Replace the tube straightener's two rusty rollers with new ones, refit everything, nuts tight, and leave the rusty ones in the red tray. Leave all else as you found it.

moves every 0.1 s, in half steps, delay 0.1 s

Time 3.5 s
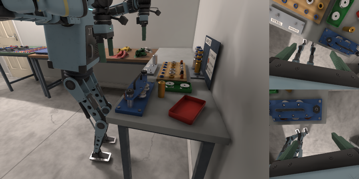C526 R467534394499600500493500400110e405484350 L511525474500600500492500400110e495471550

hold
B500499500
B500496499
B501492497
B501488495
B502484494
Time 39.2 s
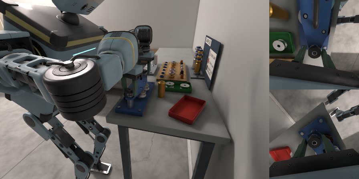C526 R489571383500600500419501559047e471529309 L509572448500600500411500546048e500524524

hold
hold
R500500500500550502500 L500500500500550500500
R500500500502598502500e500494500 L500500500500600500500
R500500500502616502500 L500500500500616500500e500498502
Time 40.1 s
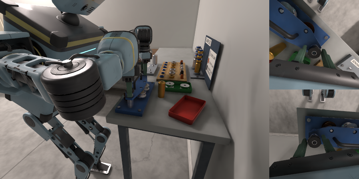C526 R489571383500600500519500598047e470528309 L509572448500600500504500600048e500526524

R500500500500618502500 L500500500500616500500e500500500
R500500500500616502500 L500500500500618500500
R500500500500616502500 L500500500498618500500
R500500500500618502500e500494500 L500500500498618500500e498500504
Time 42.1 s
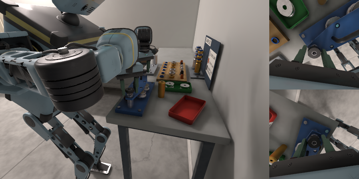C526 R489571383500600500403500477046e470523308 L509572448500600500408500462045e500529524

L500500500500510500500
L500500500500502500500
R500500500500492500500 L500500500500492500500
R500500500500452500500e500498500 L500500500500450500500
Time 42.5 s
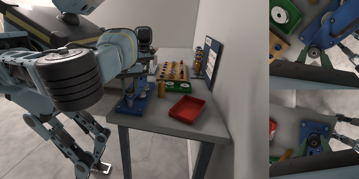C526 R489571383500600500401500485038e470523308 L509572448500600500405500470038e500529524

R500500500500406500500 L500500500500406500500e500492498
R500500500500386498500 L500498500500388500500
R500500500500384498500 L500498500500384500500
R500500500500382498500 L500498500500382500500
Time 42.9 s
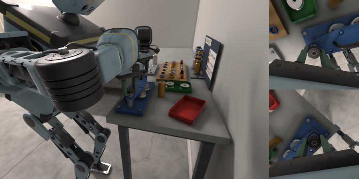C526 R489571383500600500433500426038e470524308 L509572448500600500445500416038e500528524

R498500500500382498500e500502500 L500498500500382500500e500494500
R498500500500382496500 L500498500500382500500
R498500498500384496500 L500498500500384500500
R498500498500384498500 L500498500500384500500e500494498
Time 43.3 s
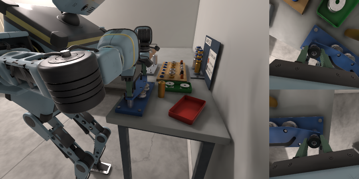C526 R489571384500600500515500401038e471525309 L509572448500600500530500405038e500528524

R498500498500382498500 L500498500500382500500
R498500498500382498500 L500498500500382500500
R498500496500382498500e498500498 L500498500500384500500e500494500
R498500496500382498500 L500498500500382500500
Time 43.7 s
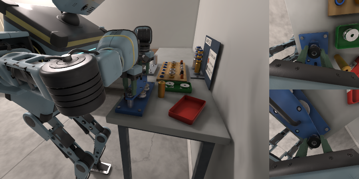C526 R489571384500600500586500449038e470526309 L509572448500600500593500462038e500526524

R500500496498384498500 L500500498500382500500
R500500496498384498500 L500500498500382500500e500496502
R500500496498382496500 L500498498500382500500
R500500496500382496500 L500498498500384500500
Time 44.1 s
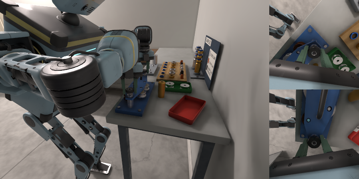C526 R489571384499600500594501534038e471527309 L509572448500600500588500548038e500526524

R502500496500384496500e498498498 L500500498500384500500
R502500496500384496500 L500500498500382500500
R502500496500382496500 L500500500500382500500e498490504
R502500498502382496500 L502500500500384500500
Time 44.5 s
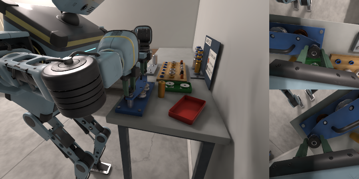C526 R489571384499600499534501594038e471527309 L509572448500600501519499598038e500525524

R502500498502384496500 L502498500500382500500
R502498498502384498500 L502496500500382500500
R502496498502388498500e498498498 L502494500500388500500
R502492498502410498500 L500494500500410500500
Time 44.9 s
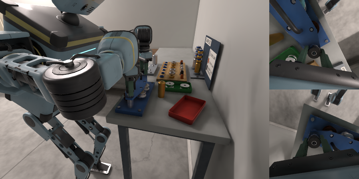C526 R489571384500600499449500586038e471528309 L509571448500600500436499577038e500525524

R502492500500436498500 L500494500500436500500
R500496500500466500500 L500496500500466500500e500490498
R500500500
hold
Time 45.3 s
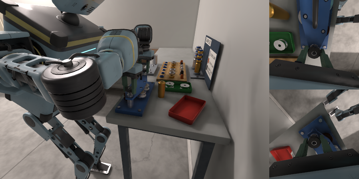C526 R489570383500600500419500559038e471528309 L509570448500600500411500546038e500523524

hold
R500482500500502500500 L500482500
R508464500500506500500 L500462500
R540458501500522500500 L502454504
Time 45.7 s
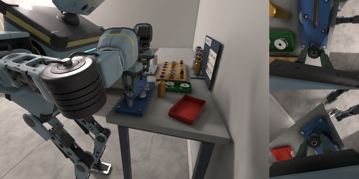C526 R490566383500600500421500561038e471526309 L509566448500600500411500546038e500522524

R574468504500538500500 L506462512500504500500
R600500507500548500500e519490535 L515500530500508500500
R612534505500554500500e521504541 L525544551500514500500
R602570505498556500500 L532578565500518500500
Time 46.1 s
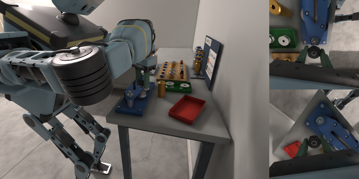C526 R510565385499600500446499584038e475524317 L512566454500600500414500552038e496523529

R582594504498556498500 L534596569500520500500
R556608502500556498500 L528604563500520500500
R534610499500550498500 L523600551500520498500
R516588498500534498500 L513578530500514498500
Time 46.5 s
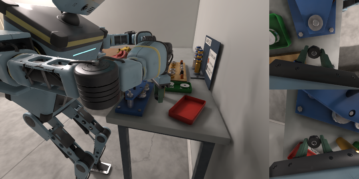C526 R523587386499600500484500599038e477535323 L518588468499600500423499564038e487530538

R504558500500518498500 L504552512
R500526500 L502524504500502498500
R498508500500502500500 L500508500
L500504500
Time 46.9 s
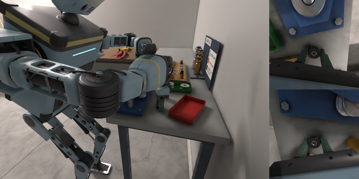C526 R524593386501600500492500600038e477539324 L519594469500600500425500566038e486532539

hold
R498508500500500500516 L500504500500500500516
Re500496498
hold
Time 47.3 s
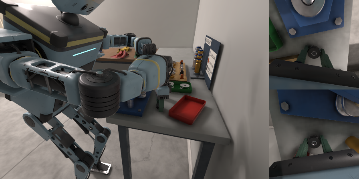C526 R524593384501600499493501600051e477538323 L519594469501600500425500567052e486532539

R498508508
R498506508 L498502502
R498490506 L498488502
R496468506502504502500 L498468502500502502500e502484498
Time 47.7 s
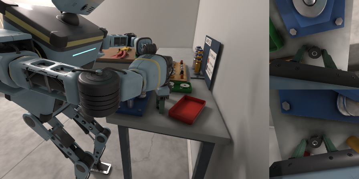C526 R524593385500600499492501600054e477538324 L519594469500600500425500566054e486532539

R480434501502524500500 L498436496500512500500e502476500
R458412497500546500488 L494410488500526500488e508472494
R432408496500558500500 L485402466500550500500e523470483
R410422495502564502500 L474408443500570500500
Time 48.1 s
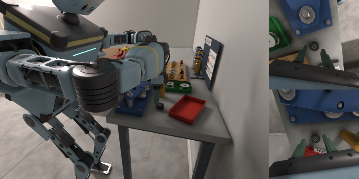C526 R515576385501600500521500598054e475531319 L518576466500600500441500581042e488526537

R396436495502566502500 L464432425500576500500
R392458495500564504500e481480461 L460462419500572502500
R410496495500554504500 L468504435500562500500
R436528498500544502500 L481538457500548500500
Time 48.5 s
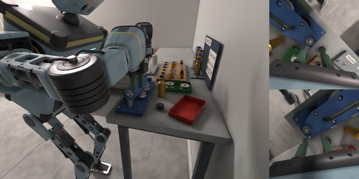C526 R494568383501600500563499578042e471527310 L510568451500600500491500600042e499524526

R466540501500526502500 L491546480500528502500
R488536500500508502475 L498536496500508500475
R498522500 L500520500
R500508500
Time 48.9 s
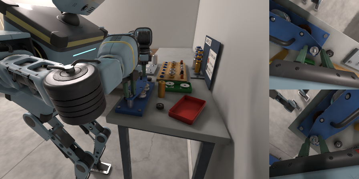C526 R489574383501600500571499570027e470531309 L509575448500600500503500600042e500527524

hold
hold
hold
hold
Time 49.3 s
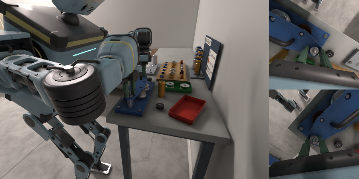C526 R489574383501600500571499570026e470531309 L509575448500600500503500600026e500527524

hold
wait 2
R500486500 L500486502e500488498
R502464500500502500500 L500468502e500480500
R506444498500508500500 L502446502500504500500e500472500
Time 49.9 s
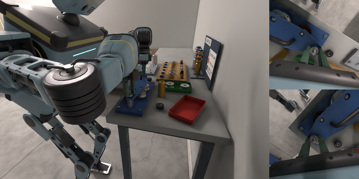C526 R489571383500600500572500570026e471529309 L509572448500600500502500600026e500525524

R516444492500518500500e498448496 L502440510500510500500
R549482479500538500500e494456492 L505466536500522500500
R577528468500560500500e494490492 L508502566500536502500
R591564461500574500500 L510534586500548502500
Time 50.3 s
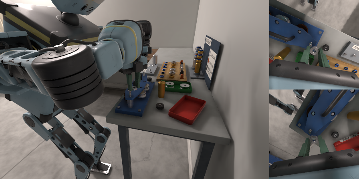C526 R499567379500600500588500547026e470522308 L510565456500600500519500598026e495522531

R591586461500580500500 L511556596500554500500
R577600466500582500500 L511570596500558498500
R559604474498576500500 L509578590500560498500
R532586485498546498500 L508586574500558500500
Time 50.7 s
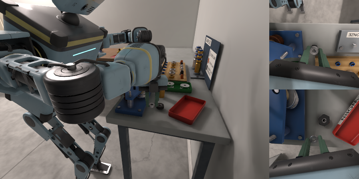C526 R516587372499600500599501489026e471533309 L512579476500600500558500582026e477527545

R510560494500516498500 L506586556502552500500
R500530498 L503568532502536498500
L502544512500518498500
L502522502
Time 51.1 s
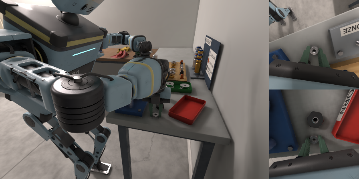C526 R517593372501600500598500482026e470537310 L513594484500600500578500563026e471529548

hold
R500512500 L502506500500500500500
hold
R500512500500500502515 L502506500500500500516
hold
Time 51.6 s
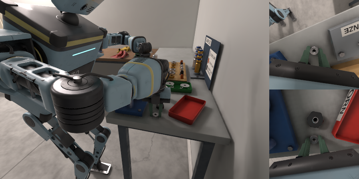C526 R518593372501600500598500482036e470537310 L513594485500600500578500562032e471529548

hold
L494506494
R494506502500500500500 L494502494
R494488502 L494486494
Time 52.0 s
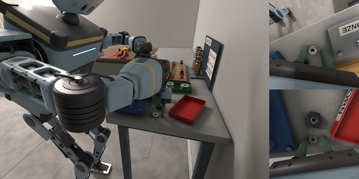C526 R518594372500600500598500482041e470537310 L514594485500600500578500562041e471529548

R494464506500500500495 L496462496
R491422520500502498500 L500424498
R485394540500504500500 L500404500
R474394565502504500500 L500416500
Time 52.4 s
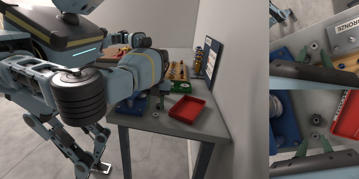C526 R516579376501600500598499480041e472530312 L513580484500600500578500562042e470527549

R464408587502504502500 L500444500
R457424605500504502500 L500474500
R455440615500506500500e532458583 L500492500
R451458617500506500500e527466589 L500500500
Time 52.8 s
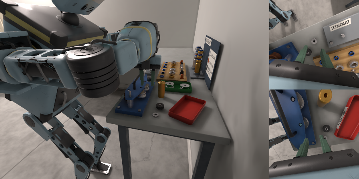C526 R506562397501600500597499476036e478521326 L513572484500600500578500562042e471526549

R453474611502504502500e522478587
R466494583502504502500
R479510549
R491510522
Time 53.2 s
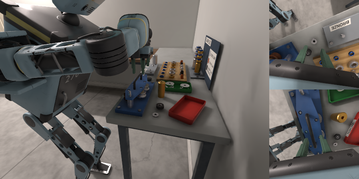C526 R499560415500600500596500473036e482518340 L513573484500600500578500562042e471526548

hold
hold
R500522498
R500544500
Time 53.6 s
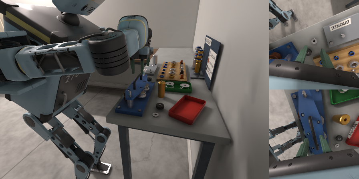C526 R498562416500600500596500473036e482520341 L513572484500600500578500562042e471526548

R502552500
R502546500
R500528498
hold
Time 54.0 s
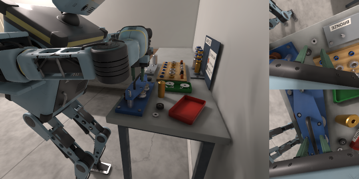C526 R498571416500600500596500473036e482525340 L513573484500600500578500562042e471526548

R500502500
R500500502500500498464
hold
R500500500500500500500
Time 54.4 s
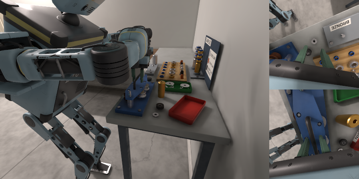C526 R498571416501600500596499473017e482525340 L513573484500600500578500562042e471526548

hold
hold
hold
hold
hold
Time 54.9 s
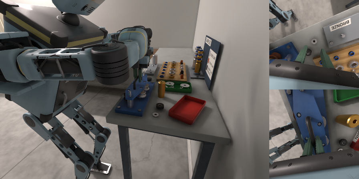C526 R498571416500600501596500474011e482525340 L513573484500600500578500562042e471526548

R504494498
R500472498
R500450498
R498438500
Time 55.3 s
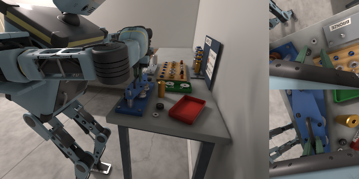C526 R499568416500600500596500473012e482524340 L513573484500600500578500562042e471526548

R498434500e498458504
R500430498
R498444492
R494464484
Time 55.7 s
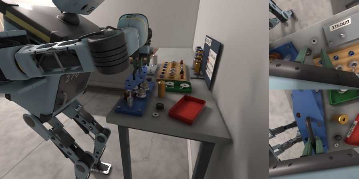C526 R498556415500600500596500473011e482516341 L513573484500600500578500562042e471526548

R489478464e491486460
R484484444e484476438 L498498496500504500496
R476488415e474478413 L494490484500526500500
R471490393e465492395 L489482468500552500500e524492489
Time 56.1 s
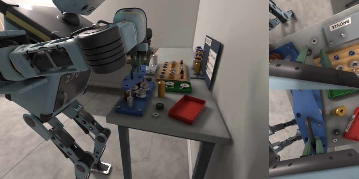C526 R495554403501600501596500474011e478513328 L513572483500600500583500556038e472526548

R467492383e455504389 L484480446500578500500e541492477
R465492383e445508392 L480480431500598500500e555496468
R465492383e437508394 L476486425500608500500e561498458
R467492383e427510398 L476486425500610500500e563494452
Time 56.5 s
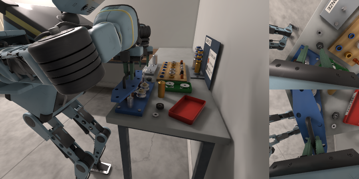C526 R488554377500600500596500474011e467515304 L509568469500600500599500490038e483525541

R467492383e419506406 L474488423500610500500
R465492383e409508409 L474494423500608500500
R465492383e400508417 L476498423500608500500
R467492385e396510427 L476502425500610502500
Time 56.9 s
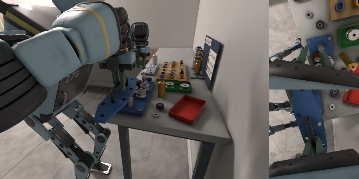C526 R482554355500600501596500474011e453517289 L504566454500600501567500426038e494524532

R473492399e406510443 L476510427500610502500
R476492415e419506460 L478520431498604500500
R484492442 L485530452498588500500
R489492464 L491532474500566500500
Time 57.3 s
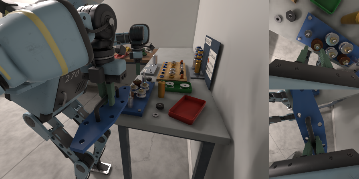C526 R476555333500600501596500474011e429520275 L499570438500600501487501401038e507526514

R494492484 L496522492500536500500
L498508498
hold
hold
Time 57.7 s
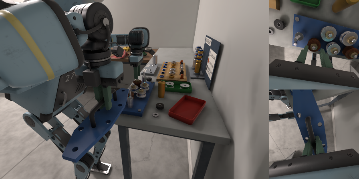C526 R475555331500600501596500473011e427521274 L499573437500600501471501404038e507528513

hold
hold
L500498504
R500490502
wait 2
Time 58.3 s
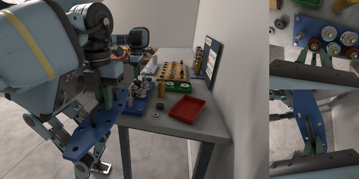C526 R475555331500600501596500473011e427521274 L499573437500600501472501404038e507528513

hold
L498514500
L498528500
L500532500
L500528502498500500500
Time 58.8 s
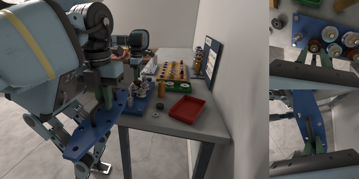C526 R475555331500600501596500473011e427521274 L499578437500600501472501404038e507531513

L498518502
hold
hold
L500498500500500500477
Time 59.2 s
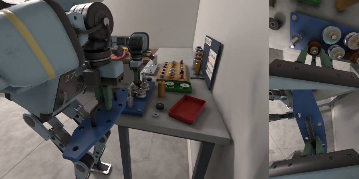C526 R475555331500600501596500473011e427521274 L498580437500600500472500404038e506532514

hold
hold
hold
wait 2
L498480502
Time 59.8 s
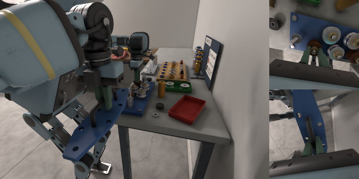C526 R475555331500600501596500473011e427521274 L499580437500600500472500404025e507532514

L500458502
L506440500
L518440503
L544482505
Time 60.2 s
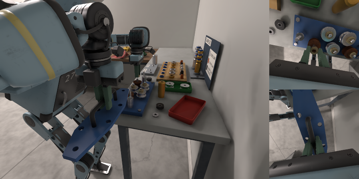C526 R475555331500600501596500473011e427521274 L500569437500600500472500404025e507527513

L564536508
R500492502 L570578508e494532510
L562592508e494536508
L536578505e496532502
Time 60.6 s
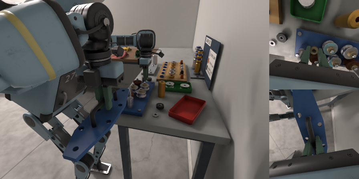C526 R475555332500600500596501473011e427521274 L514582438499600500472500404025e506533515

L512552502
L502526502
L500508500
hold
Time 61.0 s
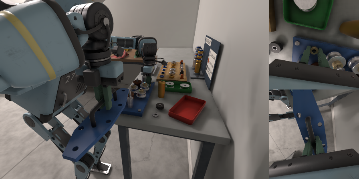C526 R475555332500600501596500473011e427521274 L516589438500600500472500404025e505536515

hold
L500504500500500500510
hold
hold
hold
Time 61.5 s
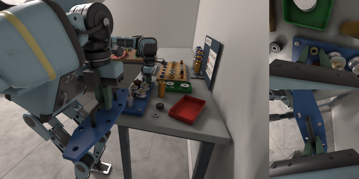C526 R475555332500600501596500473011e427521274 L516589438500600500472500404035e505536515

L498490502
L498468502
L496434500500500500529
L488400498
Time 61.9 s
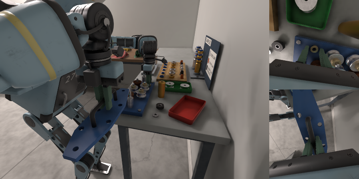C526 R475555332500600501596500473011e427521274 L516582439500600500472500404036e506533515

L468390497
L440406494e506452492
L426462494e504472494
L432536496
